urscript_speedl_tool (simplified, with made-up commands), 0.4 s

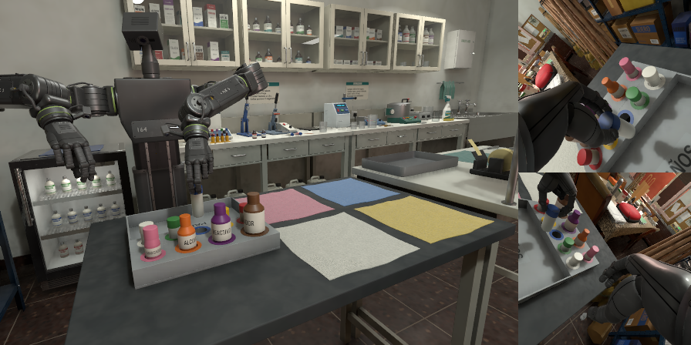R -389 137 606, 1 100 0, 77 0 -64, 41, tips 12 12 105, 20 66 105, 5 66 105, -9 34 56, -18 33 50. L -160 191 663, 0 100 2, -21 -1 98, 23, tips 12 -21 104, 20 -56 105, 5 -57 106, -8 -36 47, -18 -35 43. Base. Camera 327, -1 23 97, 100 4 0

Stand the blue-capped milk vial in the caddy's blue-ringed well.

right: speedl(in_tool([-0.001, 0.000, 0.000, 0.00, 0.00, 0.00]), a=5)
right: rq_move(127)
right: set_thumb([0.000, 0.000, 0.000])
right: set_index([0.000, 0.000, 0.000])
right: set_middle([0.000, 0.000, 0.000])
right: set_ring([0.000, 0.000, 0.000])
right: set_little([0.000, 0.000, 0.000])
left: speedl(in_tool([-0.004, -0.056, 0.029, 0.00, 0.00, 0.00]), a=5)
left: rq_move(229)
left: set_thumb([0.000, 0.000, 0.000])
left: set_index([0.000, 0.000, 0.000])
left: set_middle([0.000, 0.000, 0.000])
left: set_ring([0.000, 0.000, 0.000])
left: set_little([0.000, 0.000, 0.000])
set_base([0.000, 0.000, 0.000])
